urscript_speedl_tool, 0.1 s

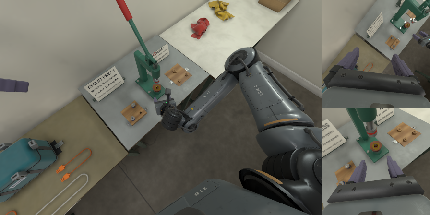R 2 602 286, -19 64 74, 97 0 25, 60. L -416 280 183, 13 91 40, 95 -1 -30, 94. Base. Camera 750, 0 93 36, 100 0 0

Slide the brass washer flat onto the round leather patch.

speedl(in_tool([0.022, 0.005, 0.065, 0.16, 0.33, -0.07]), a=5) # right
rq_move(93) # right
speedl(in_tool([0.000, 0.000, 0.000, 0.00, 0.00, 0.00]), a=5) # left
rq_move(0) # left
set_base([0.000, 0.000, 0.00])
